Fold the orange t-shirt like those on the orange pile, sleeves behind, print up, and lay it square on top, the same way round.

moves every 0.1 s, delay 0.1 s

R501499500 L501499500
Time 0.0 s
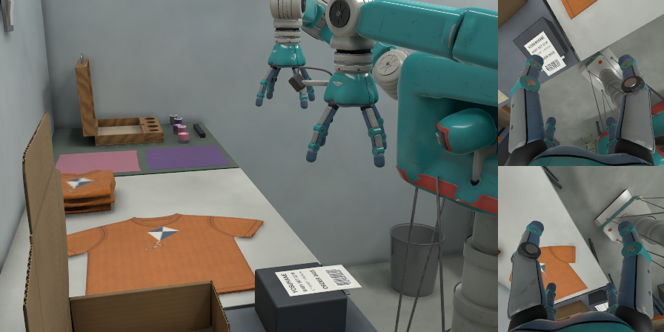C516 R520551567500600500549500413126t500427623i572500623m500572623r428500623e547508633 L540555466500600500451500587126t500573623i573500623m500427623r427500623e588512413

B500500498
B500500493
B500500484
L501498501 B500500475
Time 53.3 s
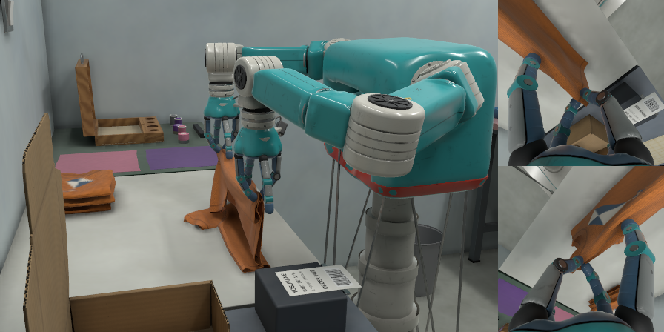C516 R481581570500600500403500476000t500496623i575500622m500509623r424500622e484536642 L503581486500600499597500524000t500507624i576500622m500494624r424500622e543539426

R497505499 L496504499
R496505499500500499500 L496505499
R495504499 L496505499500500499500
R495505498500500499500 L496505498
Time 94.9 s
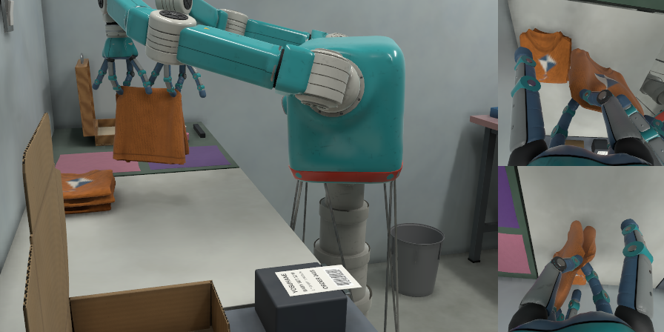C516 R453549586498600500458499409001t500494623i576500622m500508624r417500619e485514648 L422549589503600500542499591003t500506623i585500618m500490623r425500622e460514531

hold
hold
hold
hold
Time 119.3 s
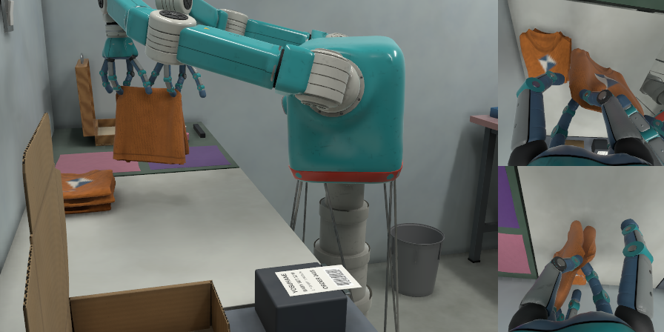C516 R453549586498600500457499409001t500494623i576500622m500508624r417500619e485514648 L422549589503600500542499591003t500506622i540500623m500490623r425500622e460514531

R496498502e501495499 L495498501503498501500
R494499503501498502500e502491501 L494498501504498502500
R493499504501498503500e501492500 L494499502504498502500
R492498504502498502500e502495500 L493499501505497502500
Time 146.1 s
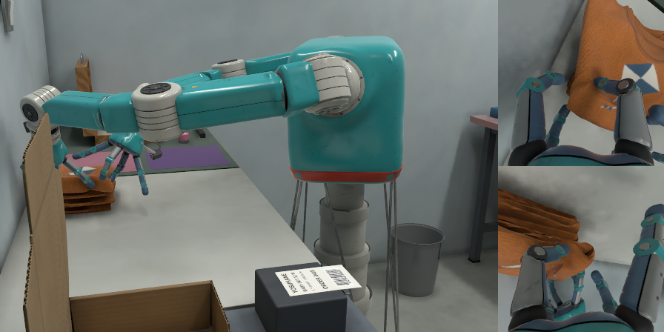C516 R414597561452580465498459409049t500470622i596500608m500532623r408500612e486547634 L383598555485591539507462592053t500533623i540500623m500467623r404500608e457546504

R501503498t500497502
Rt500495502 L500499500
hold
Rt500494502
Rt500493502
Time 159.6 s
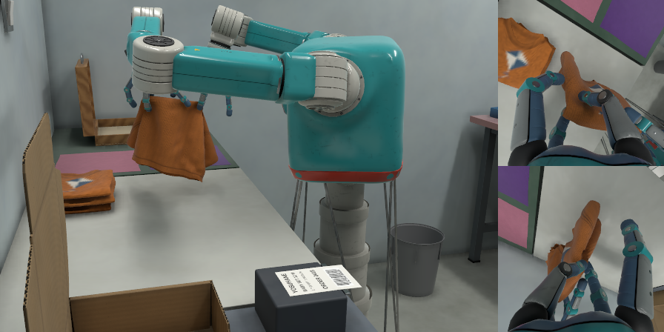C516 R467559601467594497496495400000t500504621i575500622m500511628r425500622e489516674 L437559594493595529506471596004t500504620i540500623m500486623r404500608e456525509

hold
hold
hold
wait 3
Rt500522480
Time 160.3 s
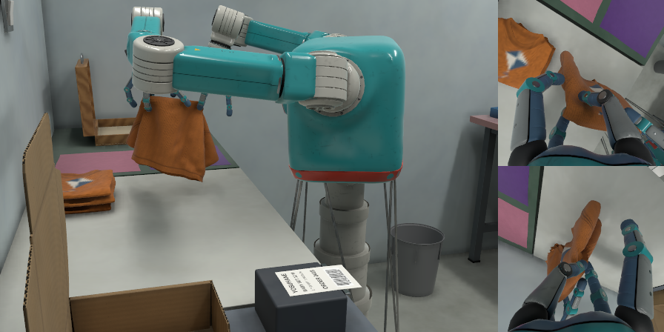C516 R467559601467594497497495400000t500505620i575500622m500512628r425500622e489516674 L437559594493595529506471596004t500504620i540500623m500486623r404500608e456525510

hold
hold
hold
hold
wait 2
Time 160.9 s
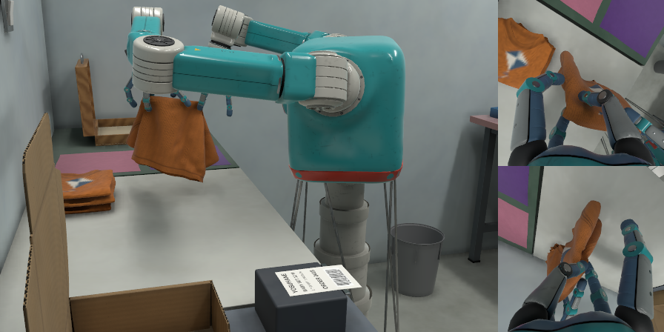C516 R467559601467594497497495400000t500505620i575500622m500512628r425500622e489516674 L437559594493595529506471596004t500504620i540500623m500486623r404500608e456525510

hold
hold
hold
hold
hold
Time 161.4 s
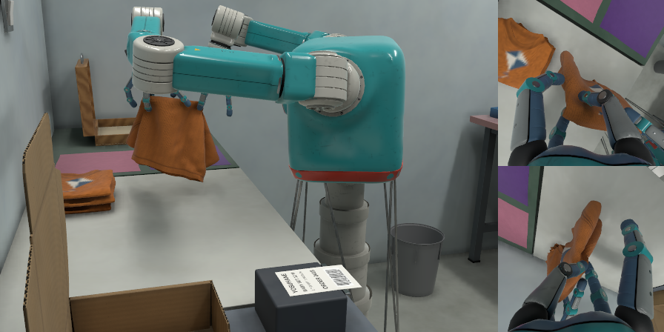C516 R467559601467594497497495400000t500505620i575500622m500512628r425500622e489516674 L437559594493595529506471596004t500504620i540500623m500486623r404500608e456525510

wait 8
B496500500
B485500500
B471500500
B462500503
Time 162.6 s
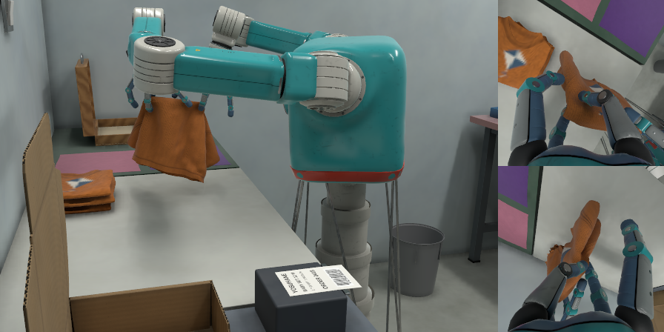C516 R469560601468595497496495400000t500505620i575500622m500512628r425500622e492516674 L439560594494596529506471596004t500504620i540500623m500486623r404500608e459525509

B464499504
B476499504
B490499506
B497499516
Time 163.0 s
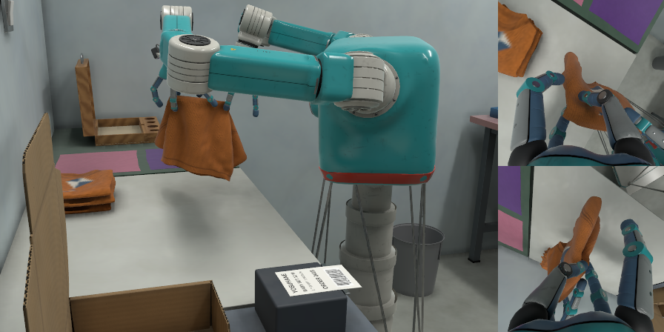C516 R485559597467594497496495400000t500505620i575500622m500512628r425500622e505516671 L455559590493595529506471596004t500504620i540500623m500486623r404500608e472525506

B499499531
L504497498 B500500545
L503497498500499500500 B500502554
R499500499500499500500 L499500499 B500504561
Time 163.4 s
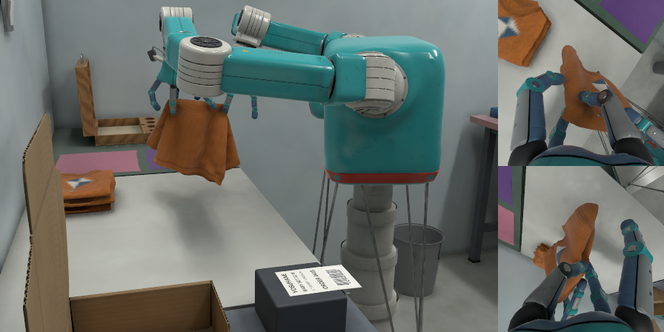C516 R484559590468594494505495400000t500505620i575500622m500512628r425500622e498516665 L454559581491595528498471596004t500504620i540500623m500486623r404500608e480525498

B501505562
B501508552
B500510537
B500512521
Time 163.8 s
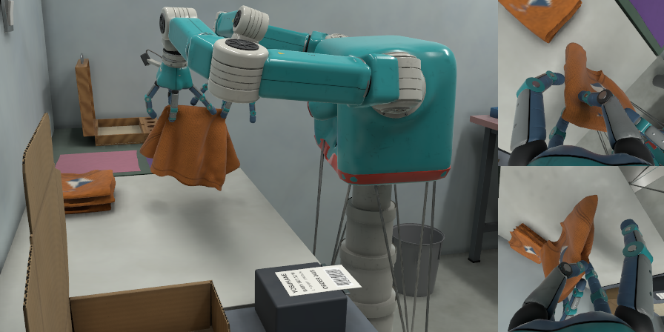C516 R482559575469594488524496403000t500505620i575500622m500512628r425500622e483516652 L455559560486595526480471594004t500504620i540500623m500486623r404500608e495525484

R501498501
R502498502 L501498501
R502498502
L501498501
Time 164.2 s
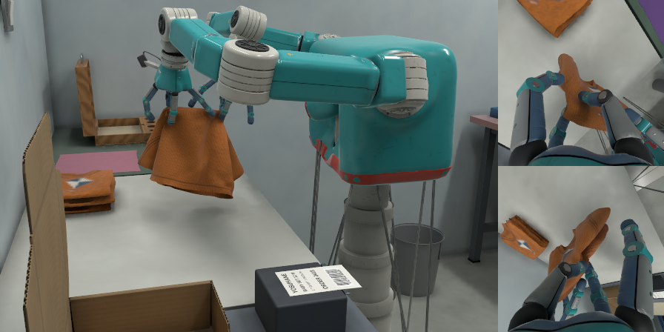C516 R481559572470594487528495404000t500505620i575500622m500512628r425500622e480516649 L455560556485595526476471593004t500504620i540500623m500486623r404500608e498525481

hold
hold
hold
B500500500
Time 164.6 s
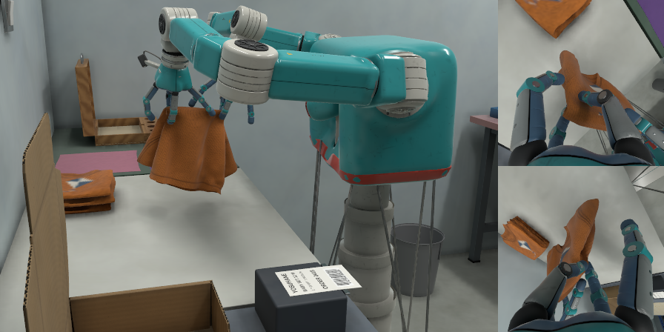C516 R481559573470594487527495404000t500505620i575500622m500512628r425500622e480516649 L455559557485596525476471593004t500504620i540500623m500486623r404500608e498525482

hold
hold
hold
hold
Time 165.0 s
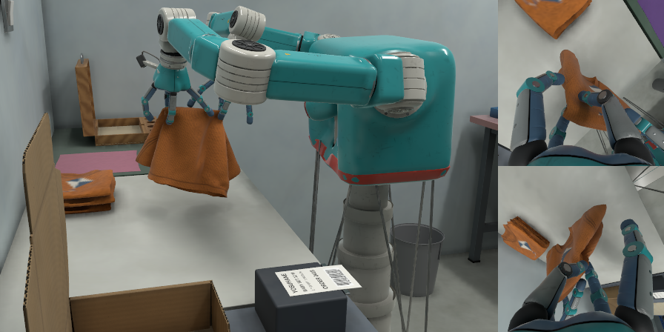C516 R481559573470594487527495404000t500505620i575500622m500512628r425500622e480516649 L454560557485596525477472593004t500504620i540500623m500486623r404500608e498525482

L500499499
hold
hold
hold
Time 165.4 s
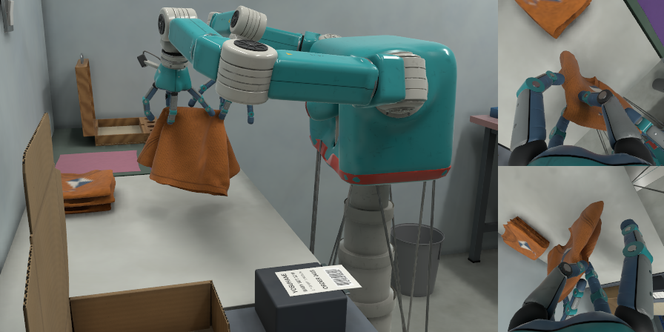C516 R481559573470594487527495404000t500505620i575500622m500512628r425500622e480516649 L455560557485596526477472593004t500504620i540500623m500486623r404500608e498525482

R501499499
hold
hold
hold
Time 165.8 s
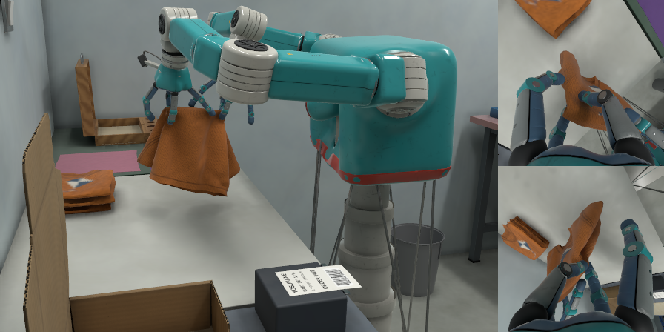C516 R481559572470594487527495404000t500505620i575500622m500512628r425500622e480516649 L455559557485596526477471593004t500504620i540500623m500486623r404500608e498525482

hold
hold
R501498501
hold
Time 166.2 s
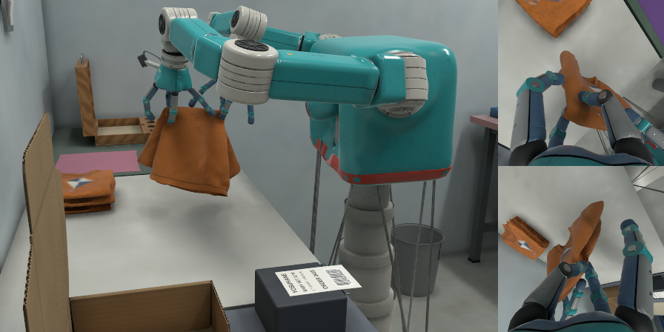C516 R481559572470594487527495404000t500505620i575500622m500512628r425500622e480516649 L455559556485596525476471593004t500504620i540500623m500486623r404500608e498525482

L501498501
hold
hold
hold
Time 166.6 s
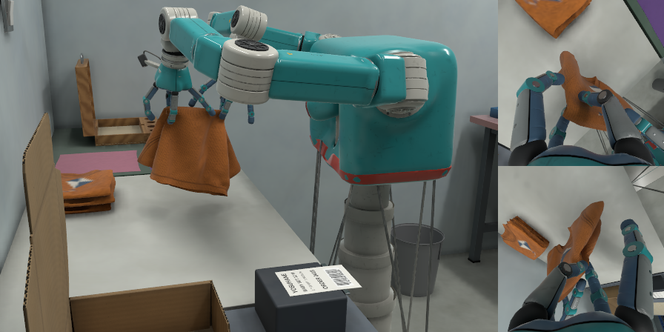C516 R481559572470594487527495404000t500505620i575500622m500512628r425500622e480516649 L455559557485596525476471593004t500504620i540500623m500486623r404500608e498525482

hold
hold
hold
hold
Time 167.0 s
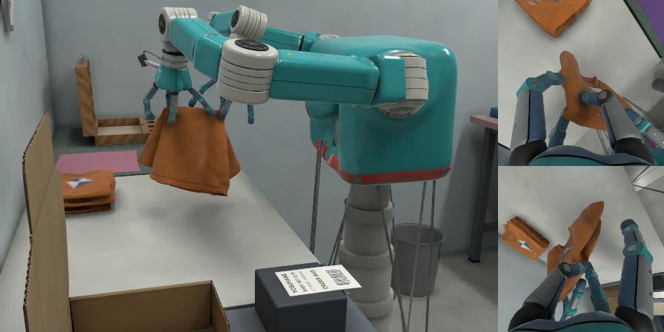C516 R481559573470594487527495404000t500505620i575500622m500512628r425500622e480516649 L455559557485596525476471593004t500504620i540500623m500486623r404500608e498525482

hold
hold
hold
hold
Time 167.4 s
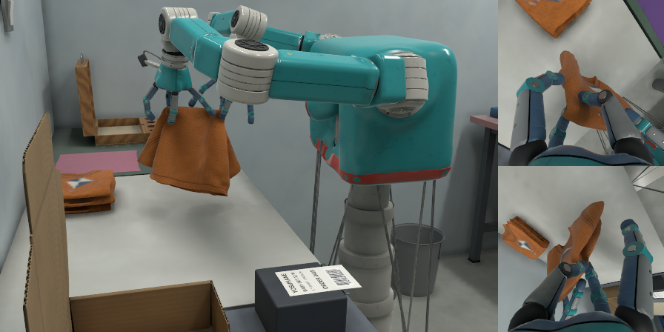C516 R481559573470594487527495404000t500505620i575500622m500512628r425500622e480516649 L455559557485596525476471593004t500504620i540500623m500486623r404500608e498525482

hold
hold
hold
hold
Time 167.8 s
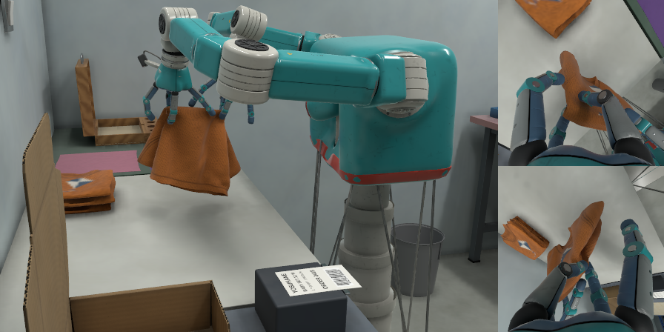C516 R481559573470594487527495404000t500505620i575500622m500512628r425500622e480516649 L455559557485596525476471593004t500504620i540500623m500486623r404500608e498525482

hold
hold
hold
hold
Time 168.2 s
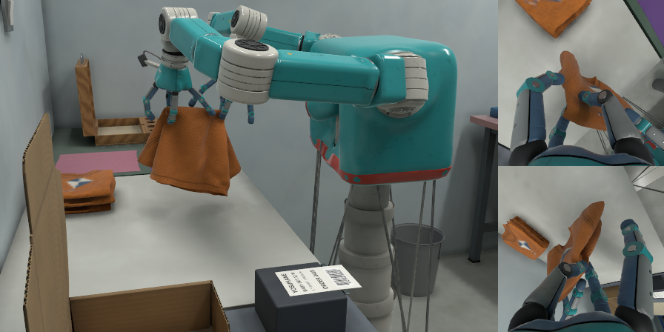C516 R481559572470594487527495404000t500505620i575500622m500512628r425500622e480516649 L455559557485596525476471593004t500504620i540500623m500486623r404500608e498525482

hold
hold
hold
hold
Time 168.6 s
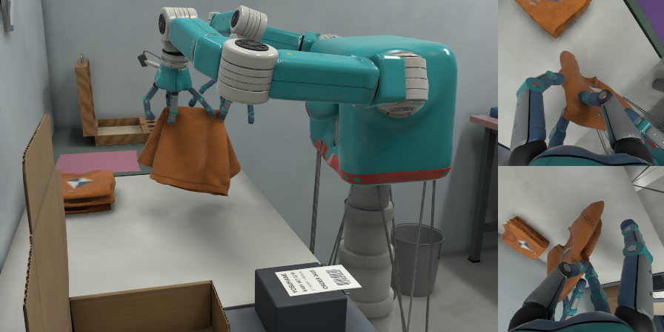C516 R481559573470594487527495404000t500505620i575500622m500512628r425500622e480516649 L455559557485596525476471593004t500504620i540500623m500486623r404500608e498525482

hold
hold
hold
hold
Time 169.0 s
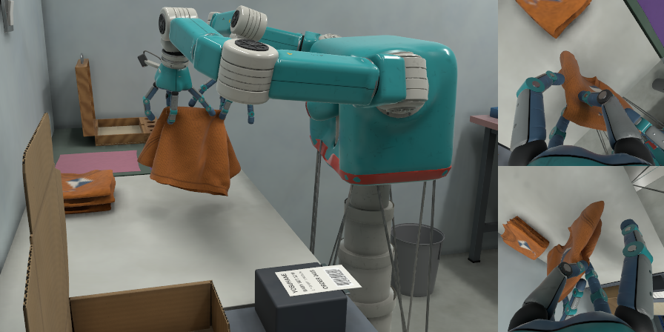C516 R481559572470594487527495404000t500505620i575500622m500512628r425500622e480516649 L455559557485596525476471593004t500504620i540500623m500486623r404500608e498525482

hold
hold
hold
hold
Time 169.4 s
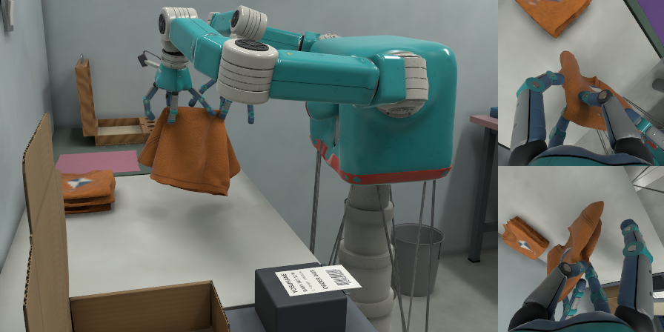C516 R481559572470594487527495404000t500505620i575500622m500512628r425500622e480516649 L455559557485596525476471593004t500504620i540500623m500486623r404500608e498525482

hold
hold
hold
hold
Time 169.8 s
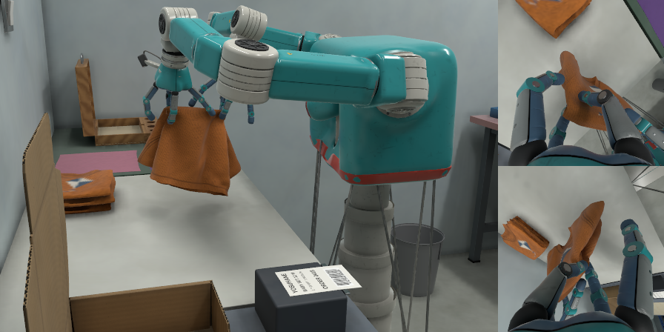C516 R481559572470594487527495404000t500505620i575500622m500512628r425500622e480516649 L455559557485596525476471593004t500504620i540500623m500486623r404500608e498525482

hold
hold
hold
hold
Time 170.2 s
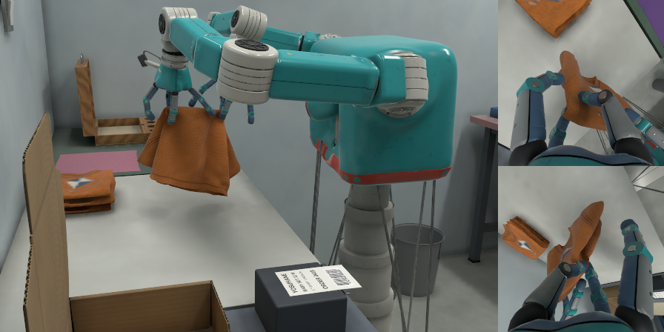C516 R481559573470594487527495404000t500505620i575500622m500512628r425500622e480516649 L455559557485596525476471593004t500504620i540500623m500486623r404500608e498525482

hold
hold
hold
hold
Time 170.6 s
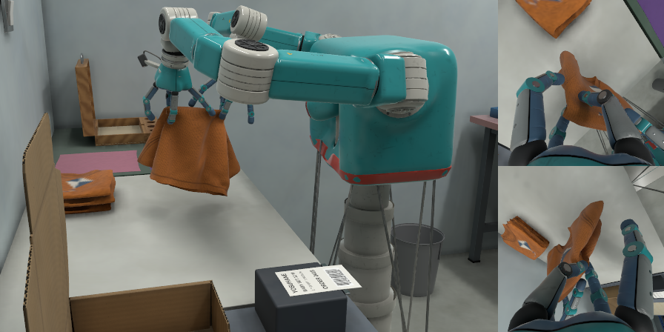C516 R481559572470594487527495404000t500505620i575500622m500512628r425500622e480516649 L455559557485596525476471593004t500504620i540500623m500486623r404500608e498525482

hold
hold
hold
hold
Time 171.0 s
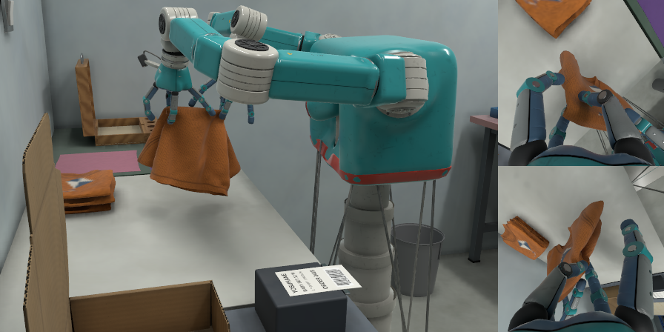C516 R481559572470594487527495404000t500505620i575500622m500512628r425500622e480516649 L455559557485596525476471593004t500504620i540500623m500486623r404500608e498525482

hold
hold
hold
hold
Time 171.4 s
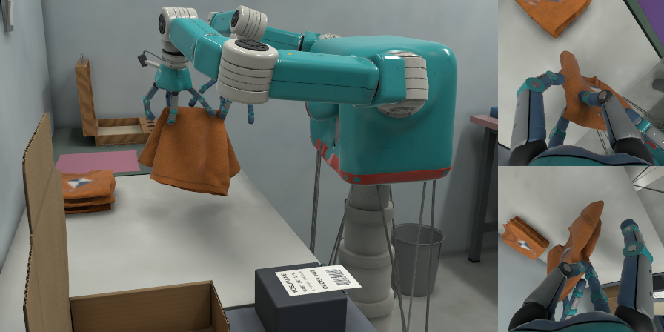C516 R481559572470594487527495404000t500505620i575500622m500512628r425500622e480516649 L455559557485596525476471593004t500504620i540500623m500486623r404500608e498525482

hold
hold
hold
hold
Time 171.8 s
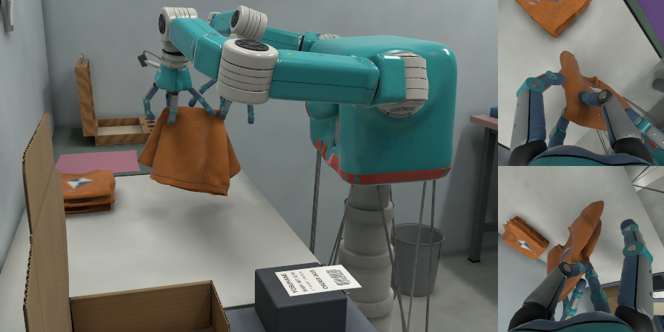C516 R481559572470594487527495404000t500505620i575500622m500512628r425500622e480516649 L455559557485596525476471593004t500504620i540500623m500486623r404500608e498525482

hold
hold
hold
hold
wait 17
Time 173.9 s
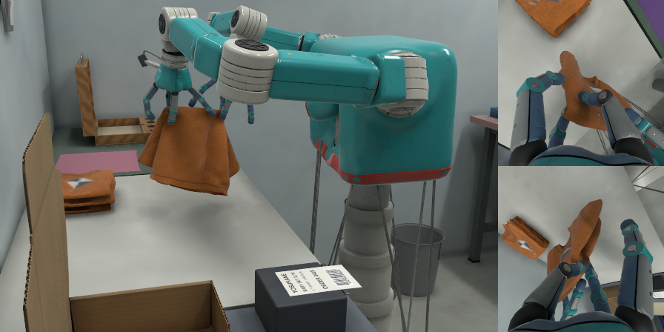C516 R481559572470594487527495404000t500505620i575500622m500512629r425500622e480516649 L455559557485596525476471593004t500504620i540500623m500486623r404500608e498525482

hold
hold
hold
hold
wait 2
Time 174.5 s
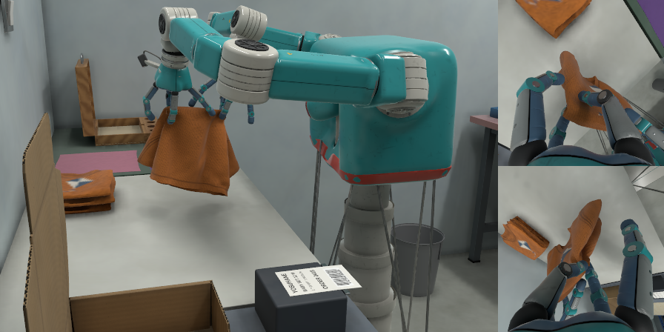C516 R481559572470594487527495404000t500505620i575500622m500512629r425500622e480516649 L455559557485596525476471593004t500504620i540500623m500486623r404500608e498525482

hold
hold
hold
hold
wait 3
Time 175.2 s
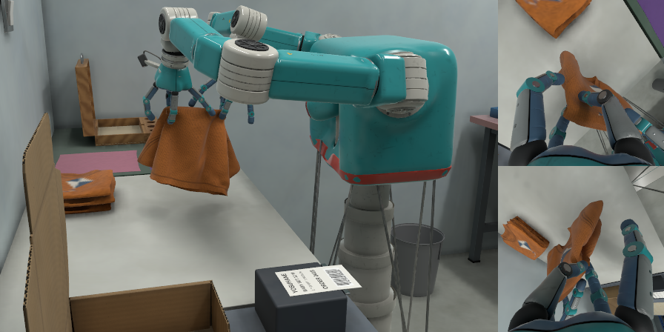C516 R481559572470594487527495404000t500505620i575500622m500512629r425500622e480516649 L455559557485596525476471593004t500504620i540500623m500486623r404500608e498525482

hold
hold
hold
hold
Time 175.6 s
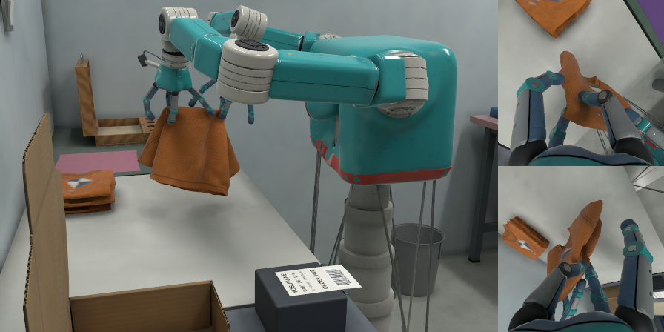C516 R481559572470594487527495404000t500505620i575500622m500512629r425500622e480516649 L455559557485596525476471593004t500504620i540500623m500486623r404500608e498525482

hold
hold
R500500501500502500500 L499501504500502500500
R498500502500505500500 L496503508500505500500
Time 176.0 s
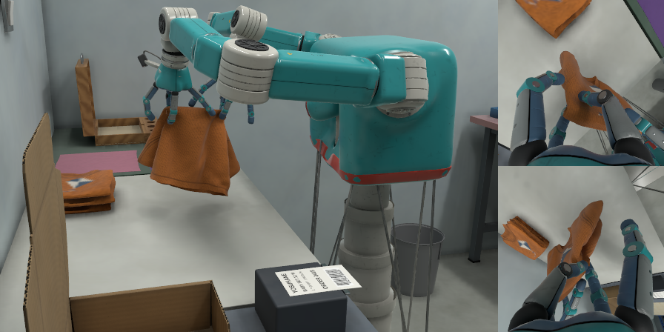C516 R481559572470594487527495404000t500505620i575500622m500512629r425500622e480516649 L455559557485596525476471593004t500504620i540500623m500486623r404500608e498525482

R497501503500506500500 L494505511500506500500
R498501502500507500500 L494505511500507500500
R498502502500507500500 L494505510500507501500
R498502501500508500500 L494506509500508501500
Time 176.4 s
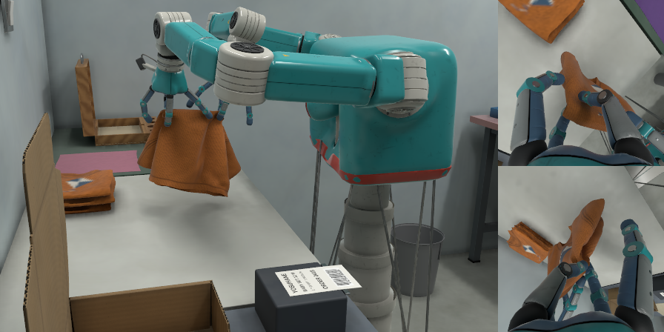C516 R480560573469595490519495402000t500505620i575500622m500512629r425500622e480516649 L452562561488596527484472595004t500504620i540500623m500486623r404500608e496526486

R498503500500509500500 L494507508500508500500
R498504499500509500500 L495508508500509500500
R498504499500509500500 L496508505500510501500
R499505499500509500500 L497509503500509501500
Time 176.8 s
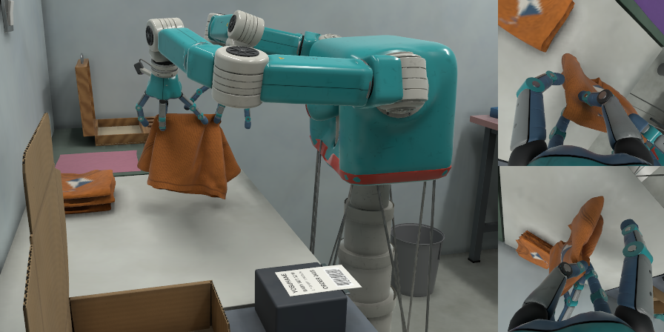C516 R479562574468595494506495400000t500505620i575500622m500512629r425500622e480517647 L449565565491595528497471596004t500504620i540500623m500486623r404500608e495529491

R499506497500506500500 L499510500500505500500
R500508495499502499500 L500510497500502500500
R501509493498500499500 L501510493
R503511491497500499500 L502511490
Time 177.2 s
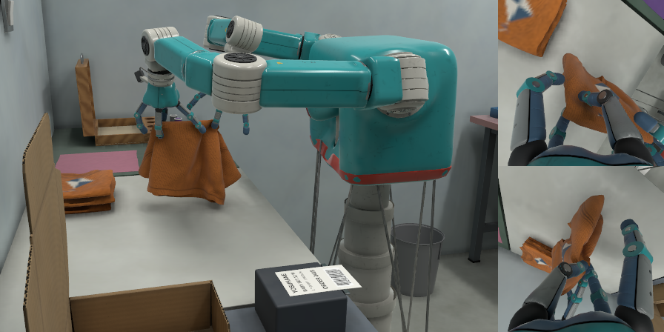C516 R478566572468595496497495400000t500505620i575500622m500512629r425500622e480519645 L448570565493595529505471596004t500504620i540500623m500486623r404500608e494531492

R504512487497500499500 L504512488
R505513485497500499500 L505512486
R506514484498500499500 L505513484
R506515484498500498500 L505513484
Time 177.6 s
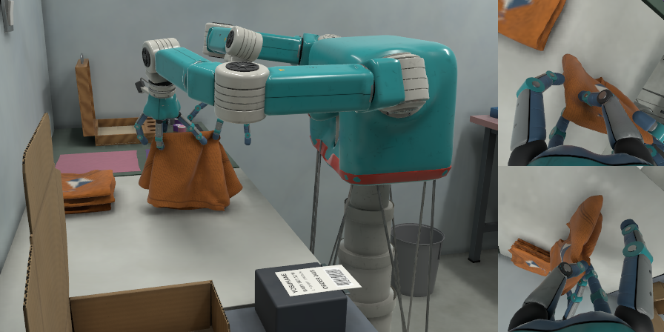C516 R479572567470595492497491400000t500505620i575500622m500512629r425500622e479523642 L449576560493595529506471596004t500504620i540500623m500486623r404500608e496535486

R506515484497500498500 L505514484
R505514484497500499500 L505513484
R505514485497500499500 L505513485
R505514485497500499500 L504513486
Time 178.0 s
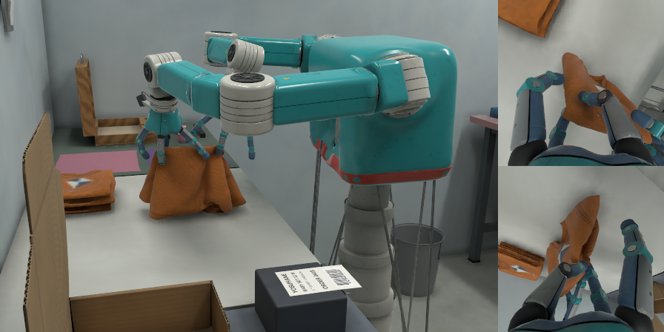C516 R481579560472595489497487401000t500505620i575500622m500512629r425500622e479528636 L451583553493595529505471596004t500504620i540500623m500486623r404500608e499539479

R505514486497500498500 L504514486
R505514486497500498500 L504513486501500500500
R505514486497500499500 L504512486
R504513486498500499500 L505513487
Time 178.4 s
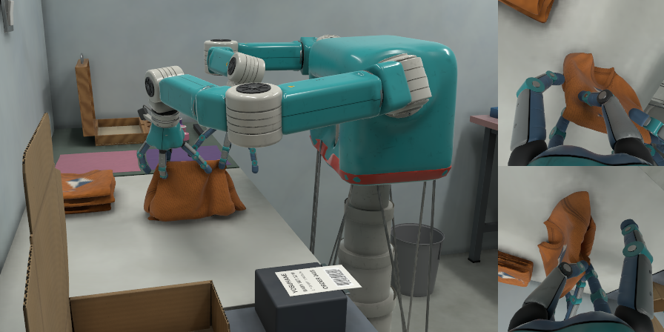C516 R483586553475596485496483401000t500505620i575500622m500512629r425500622e480534632 L453589546493595530505471595004t500504620i540500623m500486623r404500608e502542474

R504513487498499499500 L504513487501500500500
R504513487497499499500 L504512486
R505513487497500499500 L504511486
R505513488498500499500 L504511488501500501500
